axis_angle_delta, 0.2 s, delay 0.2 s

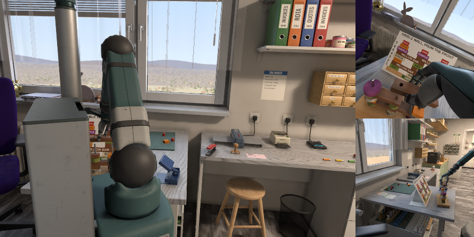R 78 626 970, -29 16 -94, 47 88 0, 26, tips 16 25 124, 25 64 125, 6 67 125. Base. Camera -89 -509 1341, 45 86 -23, 89 -46 4

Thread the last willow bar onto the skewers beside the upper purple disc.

position: 0.1 0.0 -0.2; rotation: -0.78 0.39 -0.48 0.5; gripper: 1.1; thumb: 0.2 1.2 -0.3; index: -0.1 -0.7 -0.2; middle: 0.0 -0.4 -0.1
base: 0.0 0.0 0.0
